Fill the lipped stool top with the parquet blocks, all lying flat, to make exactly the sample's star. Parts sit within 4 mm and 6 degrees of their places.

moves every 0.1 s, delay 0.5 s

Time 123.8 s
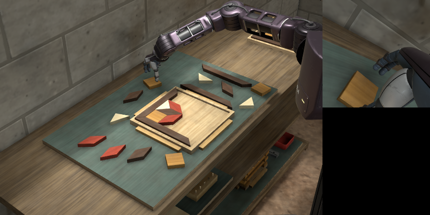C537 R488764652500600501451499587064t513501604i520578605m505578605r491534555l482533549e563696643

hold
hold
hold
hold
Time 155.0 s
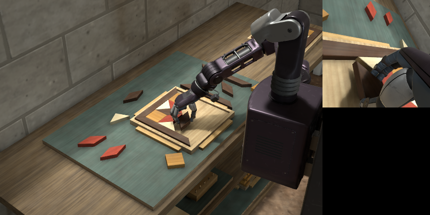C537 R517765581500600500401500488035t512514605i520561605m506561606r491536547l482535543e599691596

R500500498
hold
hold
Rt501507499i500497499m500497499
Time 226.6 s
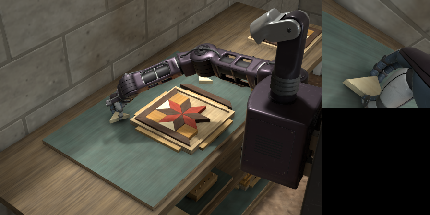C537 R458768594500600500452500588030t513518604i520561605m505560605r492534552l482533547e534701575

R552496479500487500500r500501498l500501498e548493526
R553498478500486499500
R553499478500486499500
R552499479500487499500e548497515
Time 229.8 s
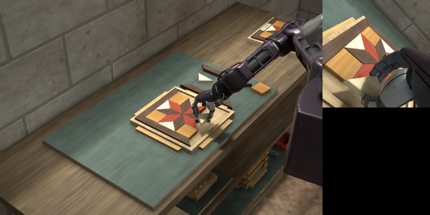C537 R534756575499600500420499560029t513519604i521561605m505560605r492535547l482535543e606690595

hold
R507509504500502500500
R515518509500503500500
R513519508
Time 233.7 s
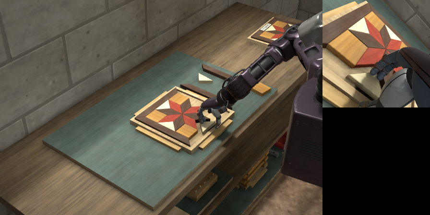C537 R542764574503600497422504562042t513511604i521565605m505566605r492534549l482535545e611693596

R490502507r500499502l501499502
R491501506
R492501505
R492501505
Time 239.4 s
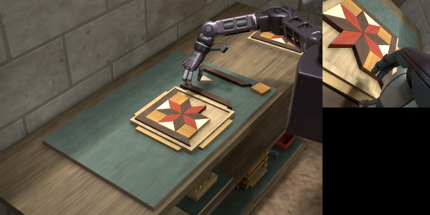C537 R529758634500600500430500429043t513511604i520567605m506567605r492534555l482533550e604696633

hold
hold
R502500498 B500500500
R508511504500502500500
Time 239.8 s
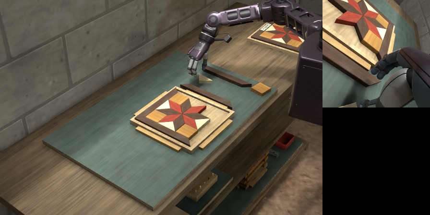C537 R534758651500600500430500429043t513511604i520567605m506567605r492534555l482533550e609696652

R514522511500503500500
R512523508
R505517502
R500513498
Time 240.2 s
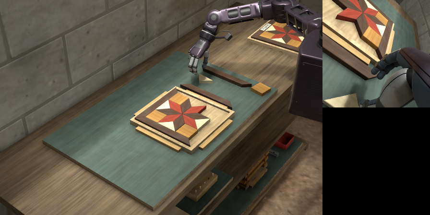C537 R535757653500600500430500429043t513511604i520567605m506567605r492534555l482533550e611696657

R500512498
R500509499
R500506499
R500502498
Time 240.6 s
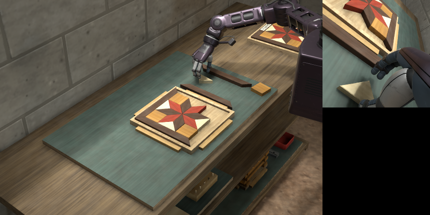C537 R539766657500600500428500431043t513511604i520567605m506567605r492534555l482533550e613700657

hold
hold
hold
R500499500t500511500i500489500m500489500
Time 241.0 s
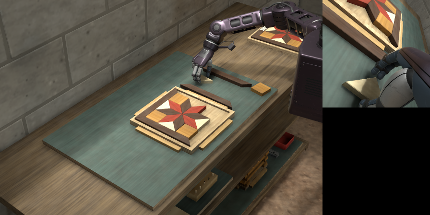C537 R539770657500600500428500431043t513511604i520567605m506567605r492534555l482533550e612702656

R499500500t500505500i500498500m500498500
Rt500504500i500497500m500497500
Ri500499500m500499500
Rt500505499i500495499m500496499
Rt500509499i500494499m499494499r500500497l500500498
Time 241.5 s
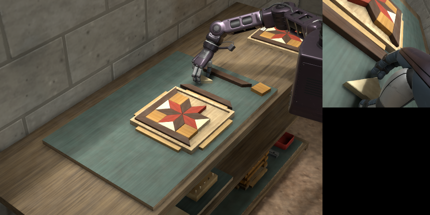C537 R539770657500600500428500431040t513513604i520565605m506566605r492534555l482533550e612703656

hold
Rm500496499l501500498
Rt501508498i499495499m500496499r500500498l501500498
R501498499r500500498
R501495499r500500498l500500498
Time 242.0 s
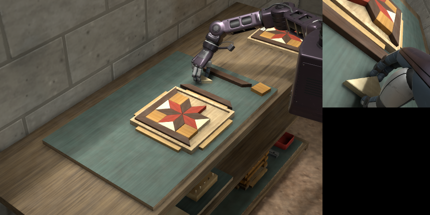C537 R538771657500600500428500431031t513517604i520561605m506561605r492534555l482533550e612703656

R500489499
R500480499r499500498l500500498
R500474496e507484503
R498477485e505484503
R496484471500498500500r500501499l500501499
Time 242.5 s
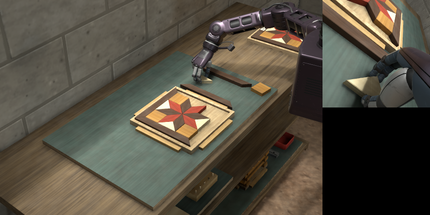C537 R538770657500600500428500431029t513518604i520560605m505560605r492534551l483533546e612702656

R493490456500496500500
R491493445500494500500
R490496439500494500500e486494497
R491500440500494500500m501496499r500501499l500501499e483492496
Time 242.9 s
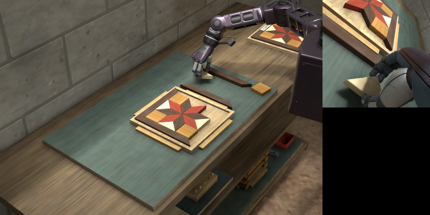C537 R538762656500600500428500431029t513518604i520560605m505560605r492533549l482533544e614697657

R492503448500495500500
R494506457500496500500
R496505470499497500500
R498505480
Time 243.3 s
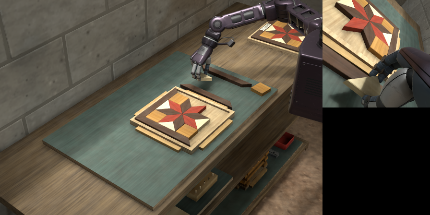C537 R535758637500600500432500426029t513518604i520560605m505560605r492534548l482534544e611694657

R499503489t500508499r500501499
hold
hold
hold
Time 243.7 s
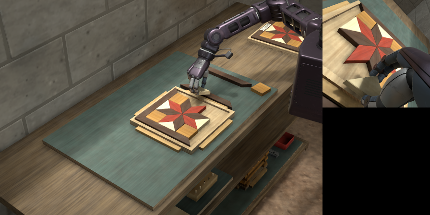C537 R532760619500600501437501423029t513518604i520560605m505560605r492535547l482535543e605693655

R501505500501500501500
R501511500
R501512499
R500510498
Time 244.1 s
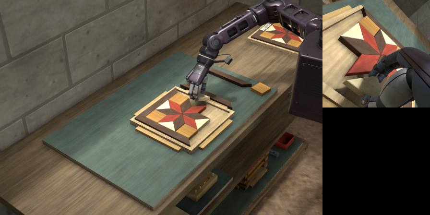C537 R532761614500600500438500422029t512518604i520560605m505560605r492536547l482535543e602694654

R500507499
R500505499
hold
R500501499
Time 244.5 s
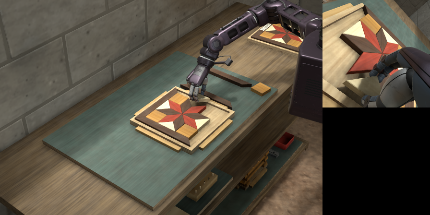C537 R532764614499600501438500422029t512518604i520560605m505560605r492536547l482535543e602695654

hold
hold
Rt501506499i499496500m500497500
Rt500502500i500499500m500499500
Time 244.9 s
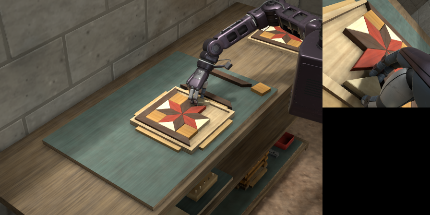C537 R532767614500600500438500422029t512518604i520560605m505560605r492536547l482535543e602697654

Rt500499500i500501500m500501500
Rt500497500i500503500m500503500
Rt500496500i500504500m500504500
hold
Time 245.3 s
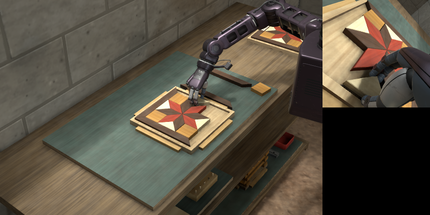C537 R532767614500600501438500422029t512518604i520560605m505560605r492536547l482535543e602697654

Rt500496500
Rt500496500
R501500499t500495500
R501494499
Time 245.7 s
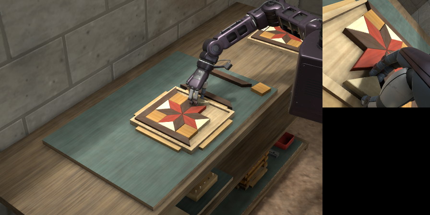C537 R532767614500600501438500422032t513517604i521562605m505562605r492536547l482535543e601697654

R502488501
R508489509502500499500t500500501r500499503l500500502e509491504
R515494518504499497500l500499503e512490505
R520499523504499496500i499501500m500501500r500498506l500498505e516491506
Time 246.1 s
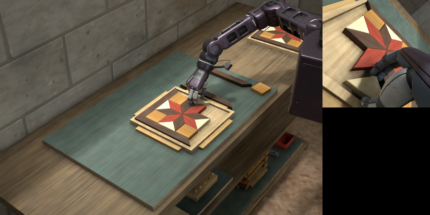C537 R532767614500600501438500422038t513514604i521565605m505565605r492536547l482535543e602697654

R519502522504499496500t500501500r500500504e515496505
R511505513503500498500r500500502l500500503
R503509503r500500502l501500501
R496507494r500499503l501500501
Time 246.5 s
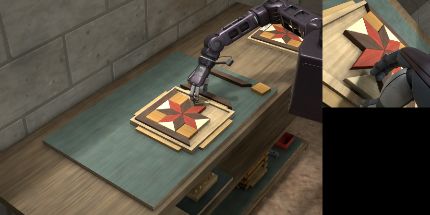C537 R534764617501600502438502422040t512512604i521565605m505565605r492535548l482535544e603695654

R493503489l500500501
R493501489l500500501
R494501490l500500501
R495500492
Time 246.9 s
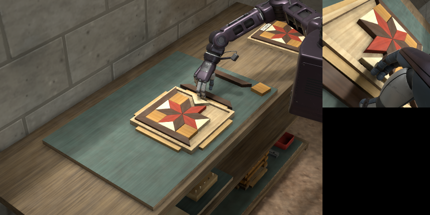C537 R540765624504600507439508421040t513513605i520565605m505566605r492535553l482533548e609693656

R495500492
R495500493
Rm500503501
hold
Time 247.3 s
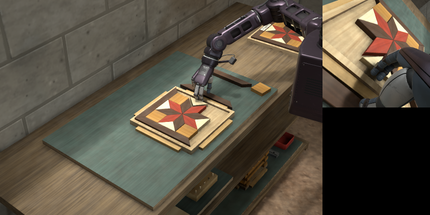C537 R538767621504600507439508421039t513513605i520565605m505564605r492534555l482533549e606694655

Rm500506501
R500501500m500507501
R502500502m500508501
R503494503
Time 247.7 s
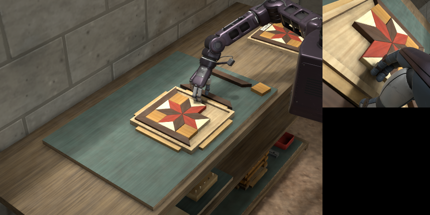C537 R536767619504600507439508421038t513513605i520565605m505562604r492534555l482533550e603694655

R502489502m500507501
R501490500m500501500
Rm500497500
Rm500496500
hold
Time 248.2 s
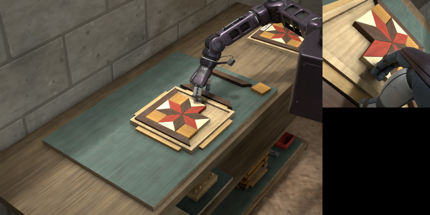C537 R536766619504600507439508421040t513513605i520565605m505566605r492534555l482533550e604694655

R502499500t500494500i500506500m500505500
R511494503500501500500t500488500i500512500m500511500
R524489507499502500500
R538487511499503501500e542490511
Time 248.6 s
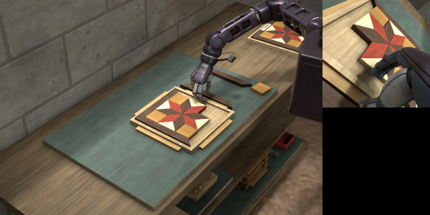C537 R537764620504600507439508421041t513513605i520565605m505568606r492534555l482533550e605693655

R547488514499504501500
R551491515498504501500
R552494516498504501500
R552498516498504501500
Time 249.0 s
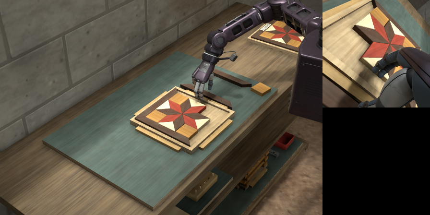C537 R539762621505600507438508422056t512505605i520574606m505574606r492534555l482533550e607692656

R552501516498504500500
R551504515498504500500
R549505515499504501500
R543507514499503501500
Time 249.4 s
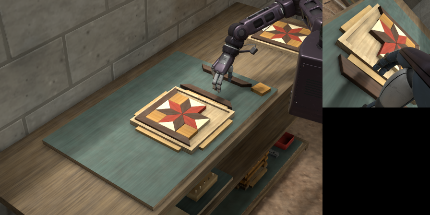C537 R561758628502600504433505426064t513501605i520577605m505577606r492534555l482533550e634690660

R535508511499503500500
R525508508
R515507505500501500500
R507505502
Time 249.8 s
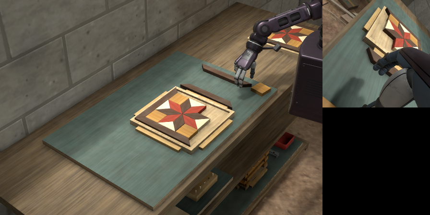C537 R580759635501600502429502429064t513501605i520577605m505577606r492534555l482533550e653692656

hold
hold
hold
hold
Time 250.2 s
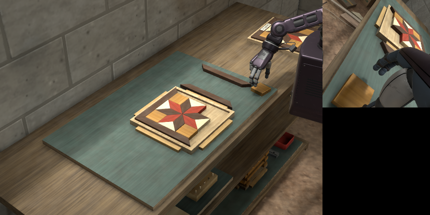C537 R594762639500600500427500432064t513501605i520577605m505577606r492534555l482533550e668693650

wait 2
R498500500
hold
R499500499
hold
R500501499
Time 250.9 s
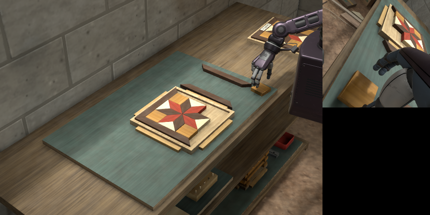C537 R595763640500600501427500432064t513501605i520577605m505577606r492534555l482533550e670693649

R500508499499501500500
R500515498
R500517499
R500514499
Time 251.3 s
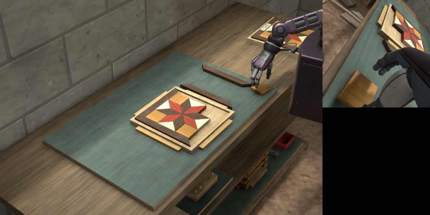C537 R595763640500600501427500432064t513501605i520577605m505577606r492534555l482533550e670693649

R500509499
R500506499
hold
hold
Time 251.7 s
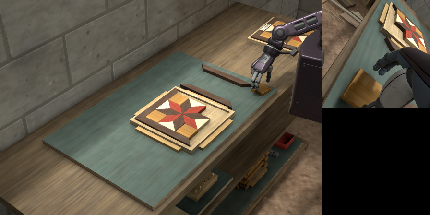C537 R595768639500600499426500433064t513501605i520577605m505577606r492534555l482533550e668693650

hold
Rt500510500i500495500m500490500
hold
Ri500495500m500495500
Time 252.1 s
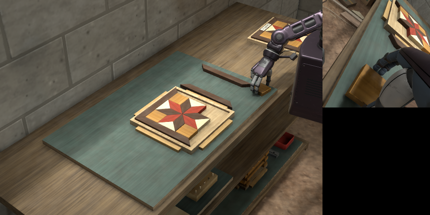C537 R595771639500600500426500433064t513501605i520577605m505577606r492534555l482533550e667693651

Rt500497500i500495500m500500499
Ri500495500
Rt500504500i500499500m500496499
Rt501512499i500499500m500495499r500500498l500500498
Rt501516499i500498500m500494499
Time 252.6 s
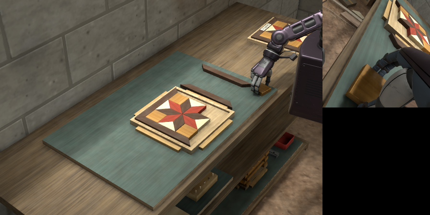C537 R595771639500600500426500433053t513506605i520573605m505572606r492534555l482533550e666693651

R499497499t501513499i500496500r500500497l501500498
R499493499t500512499i499494500m500492499l501501498
R499486499r500500498
R499477499r500500498l500500498
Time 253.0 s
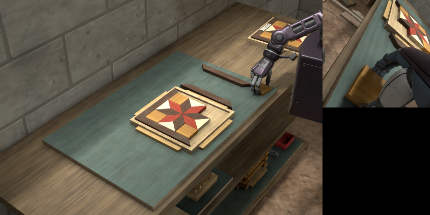C537 R595771639500600500426500433052t513506605i520571605m505571605r492534555l482533549e667693651

R495475495500499499500
R485480488500498499500r500500498l500500498
R472487479500497500500
R460491470500497500500t500513499i500495500r500500498l500501498
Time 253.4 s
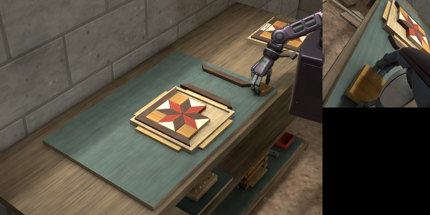C537 R595768639500600500426500433051t513507605i520571605m506571605r492534552l483534547e668693650

R455493466500496500500e452497520
R454495464500496500500e445495518
R454497464500496501500r499501499l500501499e441494514
R454500464500496501500
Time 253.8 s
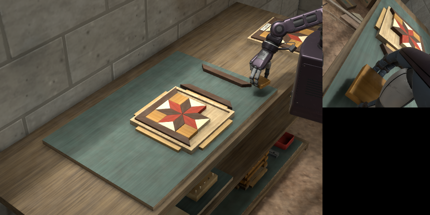C537 R591760636501600500427500431051t513507604i519571605m506571605r492533550l482534545e668692650

R454501464500496500500
R455504464500496500500
R458505466500496501500r500501499
R464506472500497501500e452503491
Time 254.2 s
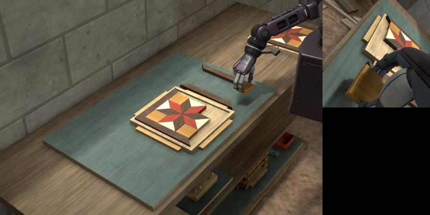C537 R570758621501600500432500427051t513507604i520571605m506571605r492534549l482535543e643691659

R473506479500498501500e464502491
R482506485
R491504491500499500500
R497501496
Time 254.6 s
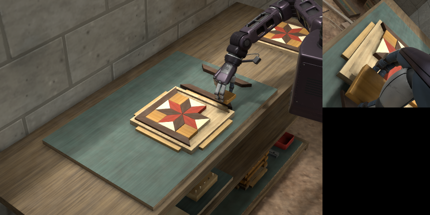C537 R552759606501600500436501423051t513507604i520571605m506571605r491534548l482535543e616691658

hold
R500500499500500501500
hold
hold
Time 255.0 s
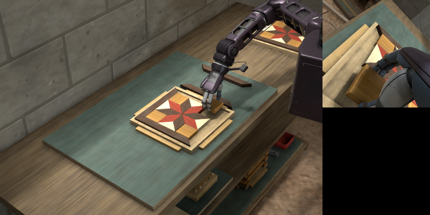C537 R543762599501600500438500421051t513507604i520571605m506571605r491535547l482535543e605692655

R501505499
R501510499500499500500
R501512499
R500511499
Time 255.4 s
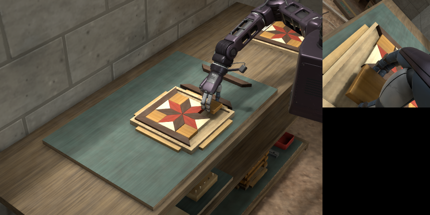C537 R543762599500600500438500421051t513507604i520571605m506571605r491535547l482535543e605692655

R499507499
R499504500
R499502501
R499501500
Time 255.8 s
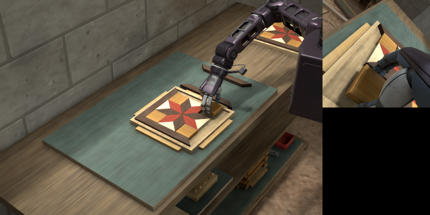C537 R543765599500600500439500421051t513507604i520571605m506571605r491535547l482535543e604694655

hold
hold
hold
Rt500506500i500497500m500496500
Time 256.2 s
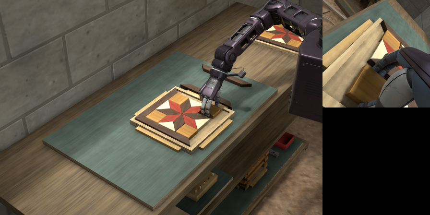C537 R543767600500600500439500421051t513507604i520571605m506571605r491535547l482535543e604696655

Rt500501500i500500501m500499500
Rt500498500i500502500m500502500
Rt500496500i500504500m500504500
R500500499
Rm500503500
Rr500500501l500500501
hold
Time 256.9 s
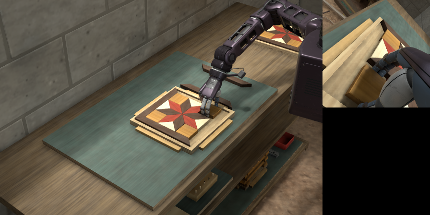C537 R543768600500600500439500421053t513506604i520572606m506571605r491535547l482535543e604696655

R500496499m500502500
R500490499t500498500r500500501l500499501
R506488507501500499500t500499500r500500502l500499501
R517491520503501498500r500500503l500499503
R525496529505501497500r500500503l501499504e529490509
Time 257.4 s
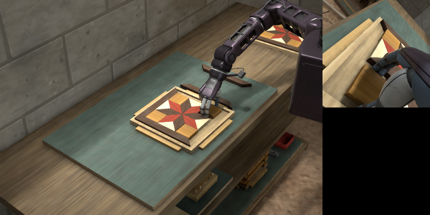C537 R542768600500600500439500421059t513503605i520575606m506575605r492535548l482535543e604696655

R528499533505500496500r500500503e531491508
R522503526504500497500t500501500r500500503l501499502
R511509511502500498500l500499502
R500509499
